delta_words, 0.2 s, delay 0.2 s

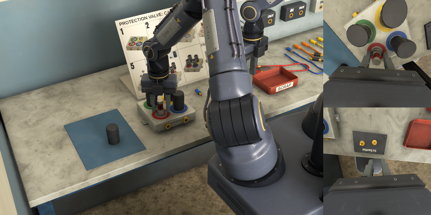R 253 706 1191, 0 100 0, 79 0 61, 24. L -45 791 1132, 0 100 0, 99 0 -13, 36. Base. Camera 860, -3 57 82, 100 5 0

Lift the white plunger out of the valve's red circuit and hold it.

R right 0 L right 0 close 36
